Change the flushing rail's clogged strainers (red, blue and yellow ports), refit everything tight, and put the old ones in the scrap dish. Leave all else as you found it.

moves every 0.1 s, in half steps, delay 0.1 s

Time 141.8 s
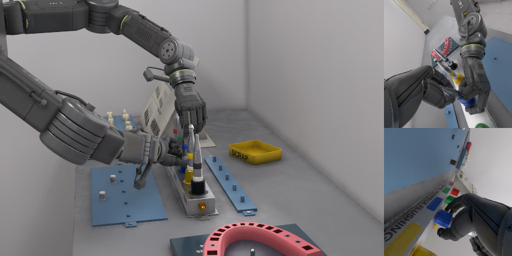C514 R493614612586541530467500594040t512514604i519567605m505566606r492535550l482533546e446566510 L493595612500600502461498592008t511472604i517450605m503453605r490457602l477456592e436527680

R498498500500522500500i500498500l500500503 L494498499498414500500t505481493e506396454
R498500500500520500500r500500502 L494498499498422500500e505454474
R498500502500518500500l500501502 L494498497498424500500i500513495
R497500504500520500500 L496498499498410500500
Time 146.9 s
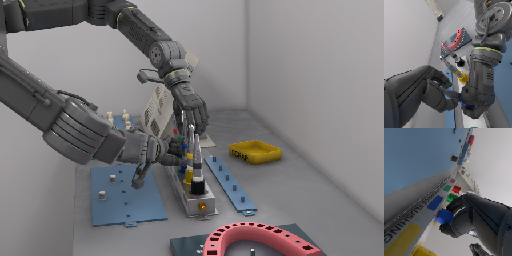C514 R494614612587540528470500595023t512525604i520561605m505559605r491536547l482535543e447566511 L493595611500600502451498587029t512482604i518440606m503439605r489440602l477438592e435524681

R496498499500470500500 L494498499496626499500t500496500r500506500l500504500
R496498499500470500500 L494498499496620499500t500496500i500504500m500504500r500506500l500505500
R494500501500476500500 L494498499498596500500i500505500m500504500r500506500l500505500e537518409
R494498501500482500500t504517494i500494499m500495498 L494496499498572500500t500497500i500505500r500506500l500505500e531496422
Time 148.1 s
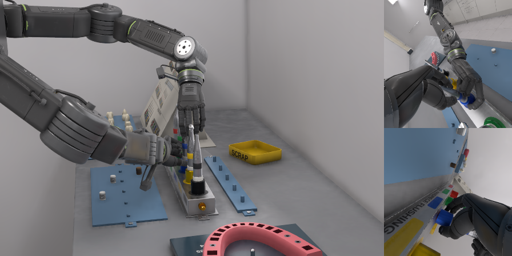C514 R494614612583541537459500591031t511520604i520565605m505562605r491536547l482535543e447565509 L493595612500600502495498600014t512477604i518448605m503453605r489458602l477456592e437532677

R498500500500526500500t501494500i500499500r500498504l500499503e507502516 L496498499496396497500t501485496i499507498m500503498
R498498500500524500500t500498500m500501500r500499504l500500502 L496496499496406497500t502479493i499511497m500505497e506382456
R498498502500520500500l500500501 L494496499498416500500i499510497e505420462
R498498502500518500500r500501503 L494496499498422500500m501506497r500501500e503476484
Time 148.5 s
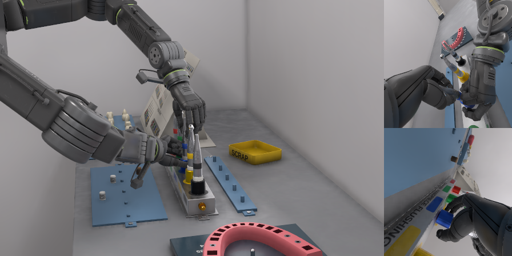C514 R494614612588541524473500596041t513512604i520566605m505565605r492534552l482533546e447566512 L493595612500600501438499579008t511472603i518449605m503454605r489456602l477454592e436515678

R500500502498520500500r500500502l500500501 L496498497498418500500t505482493i499512496m501507497l500501500
R498498502498524500500l501500501 L498498498498400498500
R495498503500530500500r500500502l501500501 L498498498498380498500e522532469
R498498502500532500500l500500501 L498498498500366498500
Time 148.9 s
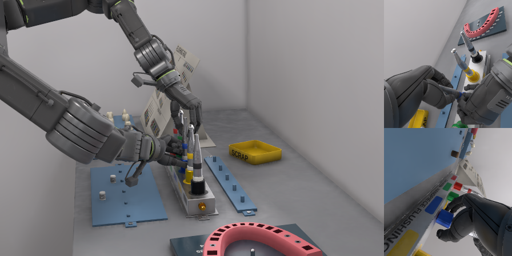C514 R494614612590541514484500599040t512513604i520566605m505565605r492534554l482533548e448567514 L493595612499600501410499543008t511471603i517449605m503453605r489457602l477455592e436513677

R498498502500534500500l500500501 L498498498500360498500e538514415
R500498502500534500500l500500502 L498498498500358498500e539514397
R498500502500534500500 L496498497500358500500e535492376
R498500502500534500500 L496498497502358500500e526476358
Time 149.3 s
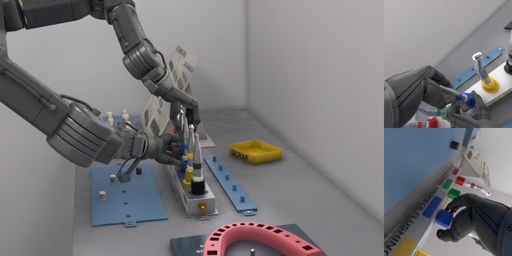C514 R494614612591541497503500600040t512513604i520565605m505565605r492534556l482533549e447570519 L493595612500600500405500470008t511472604i517450605m503454605r489457602l477455592e441516666

R500500502500534500500t500504501i500497501m500497501 L496498497502360500500e515468350
R500500502500532500500t500505501i500496501m500496501 L498498498502370500500t506481493e505472352
R500500502498526500500t500505500i500496500m500496500 L498498498502386500500e496484367
R500498502498520500500t500505500i500494500m500495500 L498496498500412500500e493492393
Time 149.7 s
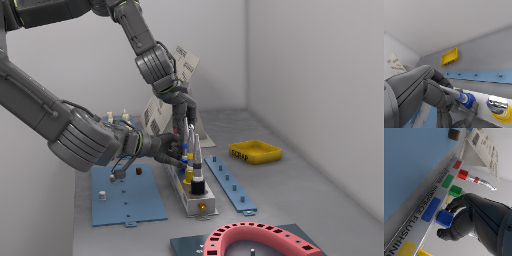C514 R494614611589541480522500598036t512515605i520563606m505563606r492534555l482533550e446574525 L493595612500600500453500412008t511472604i517450605m503454605r489457602l477455592e444511644

R502498502498514500500t500505500i500499500m500494500 L498496498500442500500t505487496i500507497m500504498e493500426
R500498502500504500500t500504500 L498496498500482500500t501497499i500502499m500501499
R498500500500496500500t500505500m501500500 L498498498500518500500t500501500i500499500m500499500r500499500l500499500e499494508
R498500500500486500500t500503500 L496498499500554502500t501501500i500498500m500499500r500498500l500498500e505494552
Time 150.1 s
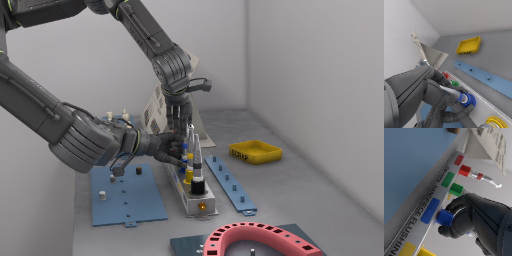C514 R494614611587541472531500595027t513521605i520562606m505558606r492534555l482533550e445576529 L493595612500600500489500401008t510473604i518450605m503453605r489457602l477455592e443510630

R498500498500480500500t501507498i500495499m500495498r500500499l500500499 L496498499500584502500t501502500i500498500m500498500r500497500l500497500e508502591
R498498498500472500500t501513496i499491498m499490497r500500498l500500498 L496498499500610502500t501502500i500498500m500498500r500497500l500497500e503504614
R498498498500468500500t502520493i499488497m499487495r500500498l501500498 L498498500498626500500t501507500i500494500m500490499r500491500l500492500
R496498497502466500500t502520493r500500498l501500498 L498498498498636500500t501508500i500493500m501488499r500487500l500489500e489510628
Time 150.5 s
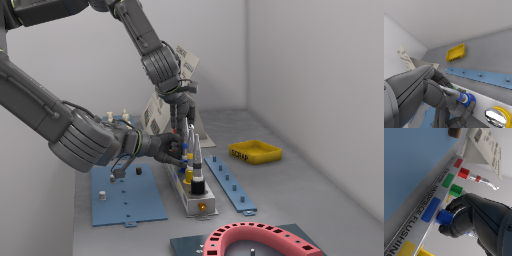C514 R494614612589541480521500598024t513522604i520560605m505558605r492534554l482533549e446574526 L493595612499600501452500412013t511475604i517447605m503451605r489454602l477453592e444509641

R496498497502466500500t502520493m500490496r500500498l501500498 L494498497498640500500t501505500m501491500r500488500l500490500e480530645
R496498497502466500500r500500498 L494498499500640500500r500492500l501492500e474542642
R496498497500466500500r500500498l500500498 L496498501498640500500t501500500l500495499
R496498497500466500500t502519494r500500498l500500498 L497498504498640500500t501500501
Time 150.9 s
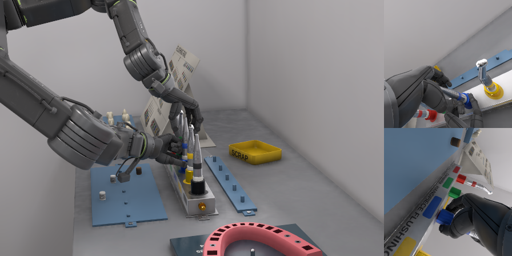C514 R494614612591541497503500600022t513523604i520559605m505556605r492534552l483533547e447571519 L493595611499600501405499470029t512482604i518440605m504440605r489441602l477441592e441511663

R494498497500466500500t501513497i499493499m500493498r500500498 L496500501498634500500e469504572
R494498497500470500500t501514496r500500498l500500498 L496498501498616500500l500499500
R496498497500476500500r500500498 L498498502498598498500
R496498497500480500500t502516495m500492497r500501498l500501498 L502496502498584498500e496506511
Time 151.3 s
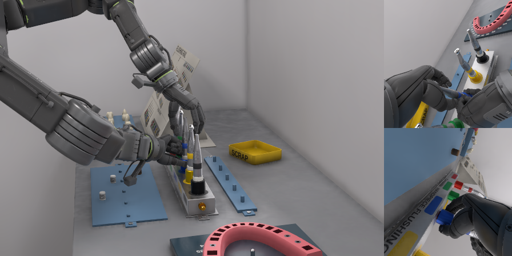C514 R494614612590541514484500599023t512522604i520559605m505556606r492534550l482533545e448567514 L492595611499600501410498543029t512482605i518440605m504440605r489440602l477438591e436512676

R496498497500480500500t502519494i499491498m499491496 L502496500498582498500e494564533
R496498497500478500500t502520493i499490497m499490495 L502496498498588500500e492620545
R496498497500476500500r500501499l500501499 L498498502498596500500t500497500i500501500m500502500r500501500l500502500
R496498499500474500500m500490496 L495498503498610500500t500494500i500504500m500505500r500504500l500506500
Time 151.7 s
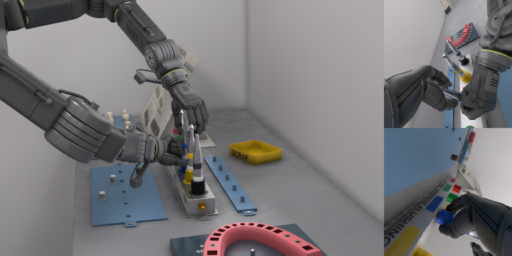C514 R494614612588541525473500596022t512523604i519559605m505556605r492535548l482534543e448565512 L493595611500600502440498580029t512482605i518440605m504440605r489440602l477438591e435518680

R496498497502470500500 L493498503496624499500t500494500l500505500
R497498495502470500500 L494498499496626499500t500494500i500504500m500505500r500504500l500505500
R497498495500472500500 L494498497496620501500t500494500i500505500m500505500r500504500l500505500
R496498497500476500500 L494498497496596499500t500495500m500505500r500504500l500505500e539518410
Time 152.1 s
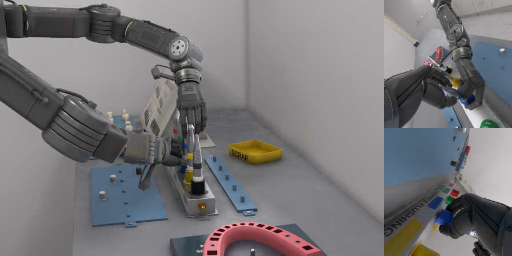C514 R494614612583541538458500591022t512523604i519559605m505556605r492536547l482535542e447565509 L493595612500600501499499600019t513476605i517444605m504445605r489443602l477443592e437535677

R494498497500482500500 L494498497498572500500t500495500i500505500m500505500r500504500l500505500
L496496497500544498500t500499499i500505500m500505500r500504500l500505500e520488447
R494498499 Li500505500m500505500r500504500l500505500
Lt499494498i500502499m500501499r500505500l500505500
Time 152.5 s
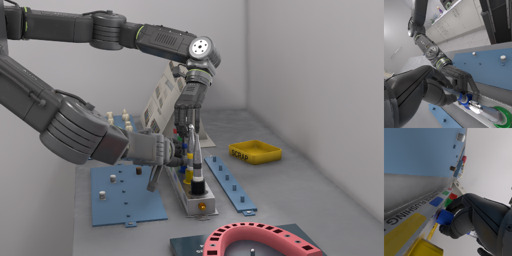C514 R494614612578541547448500586022t512523604i519559605m505556605r492536547l482535542e446565509 L493595612500600498544502590012t513474606i518448606m504451606r489448602l477449592e441537666

Lt500485496i500505498m500501499r500506500
Lt501477493i500508497m500503498
Lt502475491i499511496m500505498
Rt502512497i500494499m500494498 L496498497500496500500i499512495m500505497
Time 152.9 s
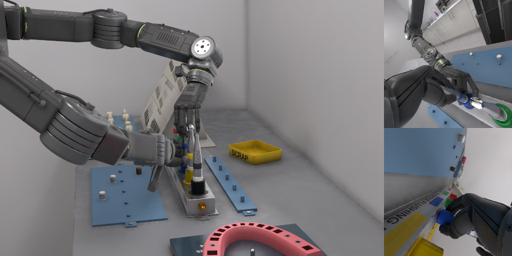C514 R494614612578541548448500585022t512523604i519559605m505556605r492536547l482535542e446565508 L493595612500600499547501588009t513472605i518449606m504452605r489455602l476454592e442536664

R494496499500504500500t500502500i500499500m500499500 L494498497500484500500t502478491i499513495
R494496499500508500500t500499500i500501500m500501500 L494498497502464500500
R496498499500516498500t500499500i500502500m500502500 L496498497502436498500m500504498
R496498501500522498500t500499500i500502500 L496498497502410498500e467478577
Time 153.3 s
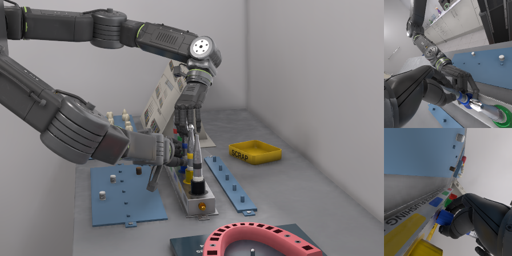C514 R494614612578541547449500586025t512521605i520560605m505557606r492536547l482535542e447565508 L493595612500600500541501591008t513471605i518449605m503452605r489455602l476454592e441536667

R496498501500528498500t500498500i500503500m500502500 L496498497500386498500
R496498501500530500500t500492500i500507500m500508500r500500501l500499502 L496498497498378500500e469436568
R498500502500530500500t501492499i500505500r500499503l500498504e509496518 L498498498496382499500
R498498500500526500500i500502500m500505499l500499503 L499498496496392499500
